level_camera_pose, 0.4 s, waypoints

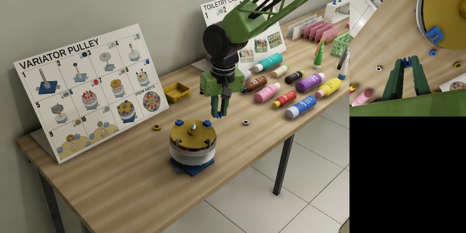R 128 598 849, 0 100 1, -96 0 -28, 18. Base. Camera 1495, 0 58 82, 100 0 0
R532649462500600501404500472018 B500500500

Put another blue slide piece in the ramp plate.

R526636444500600500416500446009
